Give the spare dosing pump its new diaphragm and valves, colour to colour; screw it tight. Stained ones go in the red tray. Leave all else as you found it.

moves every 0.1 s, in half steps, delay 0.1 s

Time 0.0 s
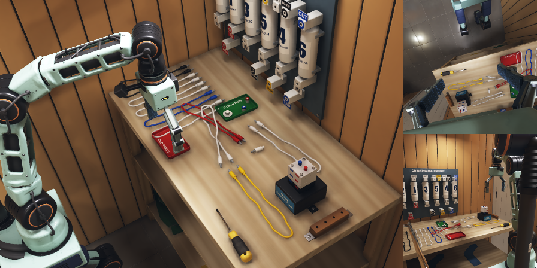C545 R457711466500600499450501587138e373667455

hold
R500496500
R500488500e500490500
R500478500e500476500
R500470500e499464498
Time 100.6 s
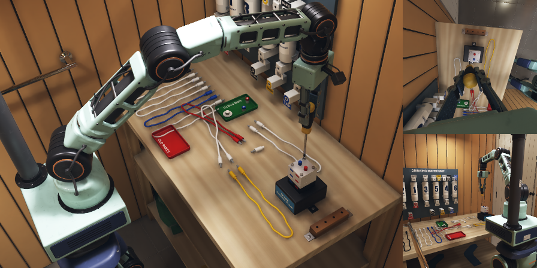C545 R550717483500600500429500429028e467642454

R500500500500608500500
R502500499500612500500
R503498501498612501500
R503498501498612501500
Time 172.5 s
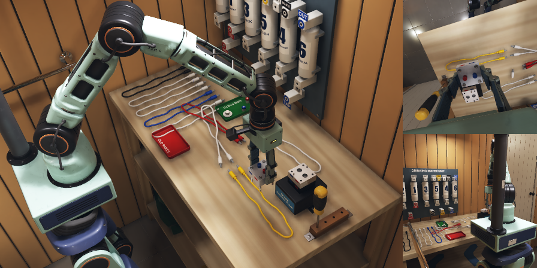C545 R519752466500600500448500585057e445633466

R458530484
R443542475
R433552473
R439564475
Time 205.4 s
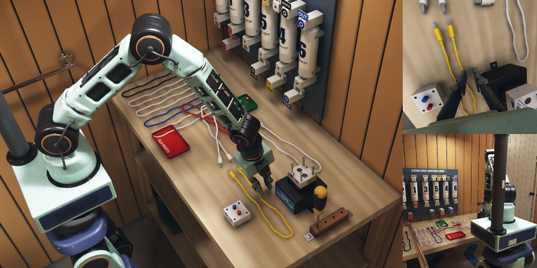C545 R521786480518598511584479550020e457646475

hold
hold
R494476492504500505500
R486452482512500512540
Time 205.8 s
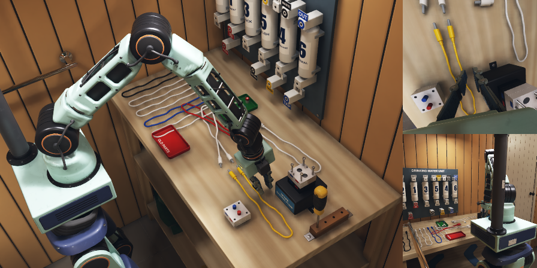C545 R521785479516598512584480550020e457645475

R471448465524500524540
R459460452532498534540
R456470445538496538540
R453476444541496539532
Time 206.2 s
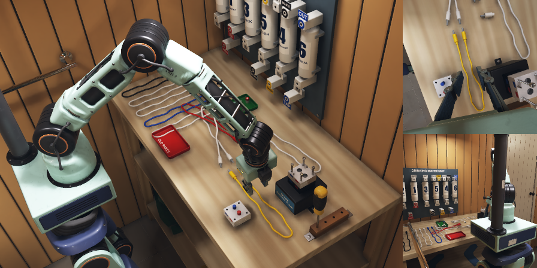C545 R514776471498596529587487548047e456643465

R452480445541496539500
R454482446540494537500
R459484452535494530500
R469488464528494523500
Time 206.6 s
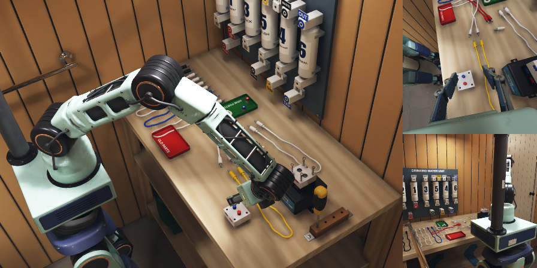C545 R505771459472579554587498549072e462655447

R481494482517496514500
R493500494
hold
hold
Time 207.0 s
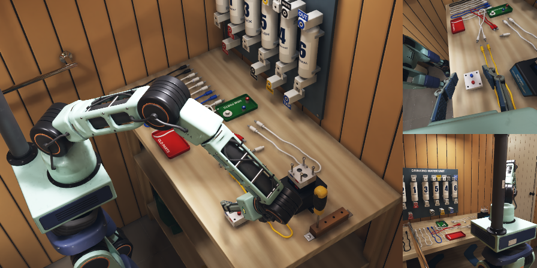C545 R501770455464571561586500550072e465663439

R500522500
R498544501
R498556501500498500500
R500556500
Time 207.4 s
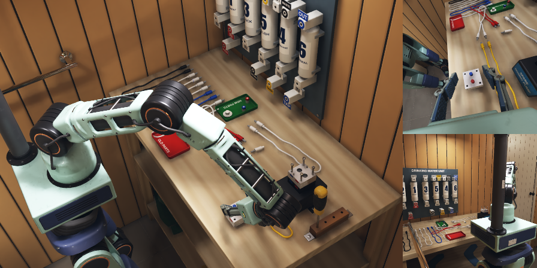C545 R501778455464570561586500551072e467668439

R500556500
R500550500
R499528498
hold
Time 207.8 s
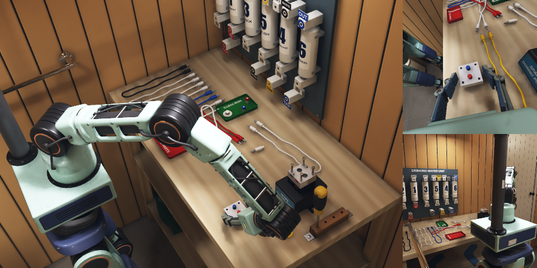C545 R501788455463570561586500551072e469675438

R500500500
hold
hold
R500498500500498500460
R500500500500498500460
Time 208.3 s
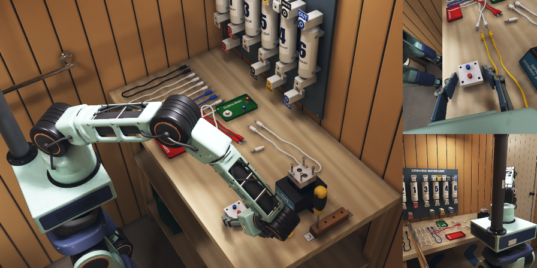C545 R501788455464571561586500551072e469675438

R500500500500500500460
R500500500500500500460
R500500500500500500490
R500500500500500500490
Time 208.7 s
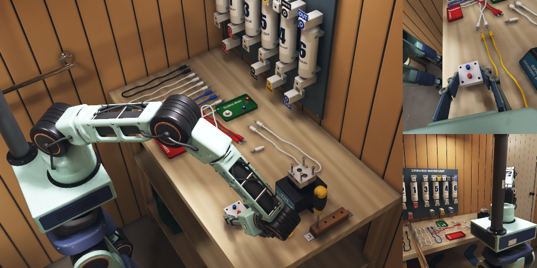C545 R501788455463571560586500552057e469675438

R500500500500500500490
hold
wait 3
R498478501485500491500
R497460503470500482500
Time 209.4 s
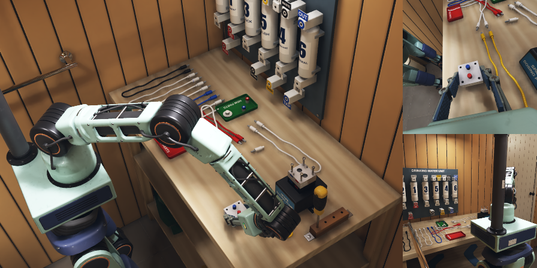C545 R501786455465574558586500552057e468671440

R496464506459500477500
R496484506451500473500
R499496507449500472500
R496498506449500472500
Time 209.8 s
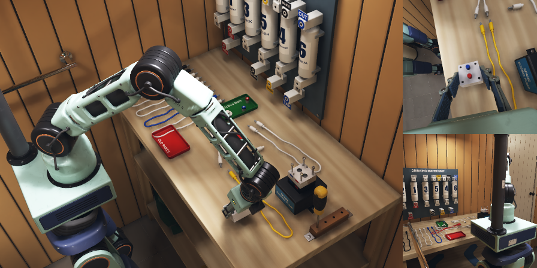C545 R500782457483595528586500551057e459647457

R496500506449500472500
R496500506448500471500
R496502506449500472500
R496502506451500473500e467502639
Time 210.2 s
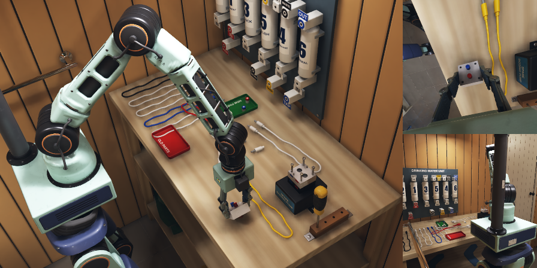C545 R499782458506599491586500551057e449638481

R498504505454500474500e468524650
R498506505454500474500e461552670
R498508505455500476500
R498510505454500474500
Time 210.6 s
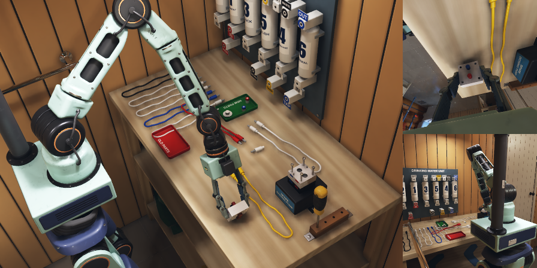C545 R498782459523590463586500552057e443643505

R502512504459500477500
R503520503468500481500
R502522499477500488500
hold
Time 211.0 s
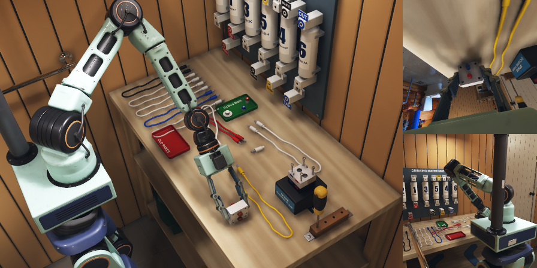C545 R498786460536571440586500552057e426674543

R500508500500500500516
hold
hold
R498500501
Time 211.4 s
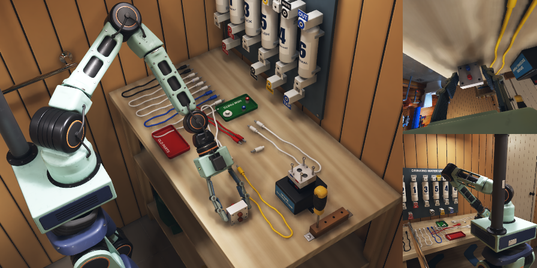C545 R498787460537571440586500552073e426676544

hold
hold
R500500500506500504500
R501498497521500513500
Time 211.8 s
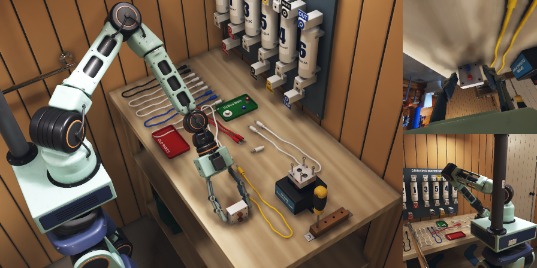C545 R498787460536572440585500552073e426675544

R502496495533500520500
R504494494541500523500
R505494496544500525500
R505492496544500525500e557414311
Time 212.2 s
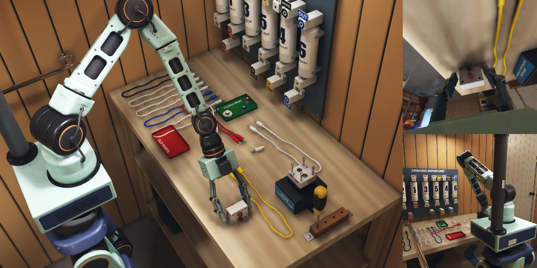C545 R498786459522590463586501552073e445648510

R507492495544500525500e540446327
R505494496546500526500e533472346
R505496496550500528500
R505496496555500530500e537518357
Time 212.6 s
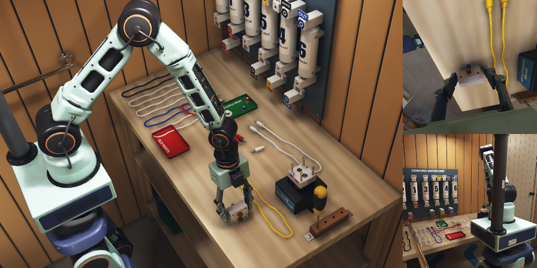C545 R499785458502600495586501552073e453641477

R506496493560500532500
R507498495560500532500
R505502496560500532500
R503502497560500532500
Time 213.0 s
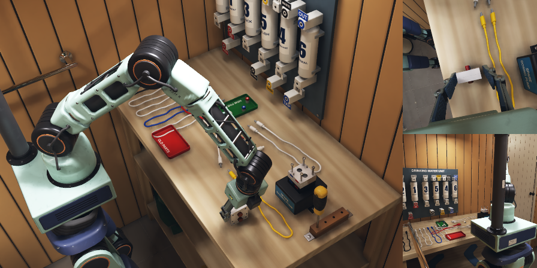C545 R501784457477591536585501552073e463654451

R501502493551500528500
R500502496540500522500
R500502500524500514500
R499502503509502505500
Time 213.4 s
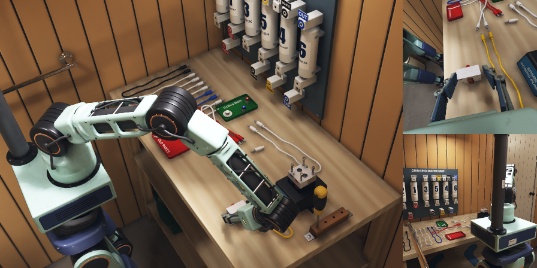C545 R501784455463571560585500552073e468673437

hold
R498502501500500500500
R502502499
hold
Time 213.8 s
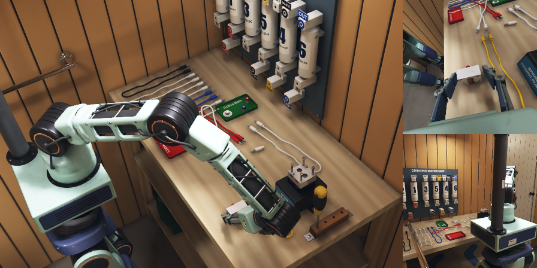C545 R501785456463571561586500552073e468673437

hold
R498508501
R497514499
R497510499
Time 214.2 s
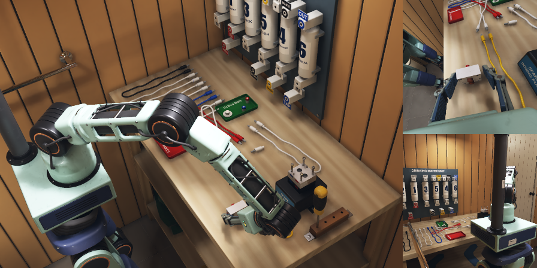C545 R501786456463571561585500552073e469674437

hold
hold
R500500500500500500460
R500500500500500500460
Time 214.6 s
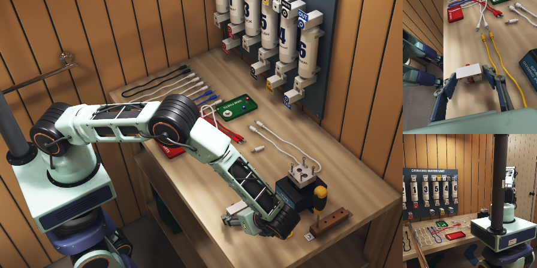C545 R501786455463571561586500552072e469674437

R500500500500500500460
R500500500500500500460
R500500500500500500490
R500500500500500500490
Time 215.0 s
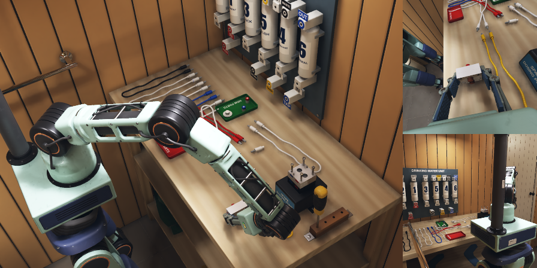C545 R501786455463571561586500552057e469674437

R500500500500500500490
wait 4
R502476504483500490500
R504456509467500480500
R507460521453500473500
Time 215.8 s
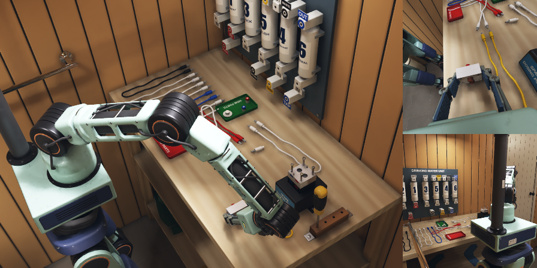C545 R501785455465574557586500552057e468670439

R511486526446500471500
R515496528443500470500
R515498528445500470500
R515500528442500469500
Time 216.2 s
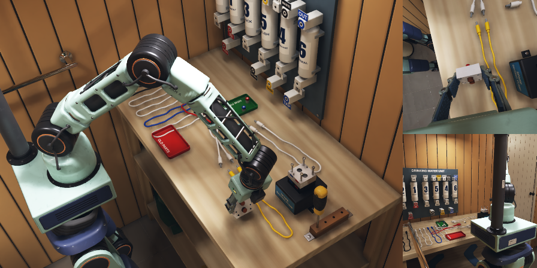C545 R504780462488597519586500551057e455643467

R515502528442500469500e458478639
R515502528448500471500e461498640
R513502525453500473500e464522647
R512504523454500474500e458546663
